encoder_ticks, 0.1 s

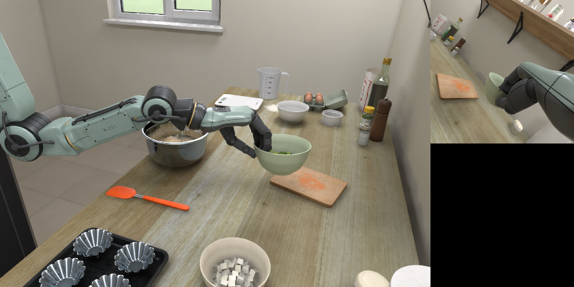R joints -17 8 105 9 -43 -15, 686 231 975, 54 17 -83, 73 41 55, 0, tips 21 45 148, 29 62 150, 6 61 149, -16 70 144. Torso joints 684. Camera 842 -465 1355, -32 83 -46, 93 37 2
1850,2135,3247,2148,1564,1882,0,21,45,148,29,62,150,6,61,149,-16,70,144,684

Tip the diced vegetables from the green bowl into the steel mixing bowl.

1854,2098,3328,2238,1495,1772,0,24,77,133,25,41,140,6,52,144,-16,67,144,684
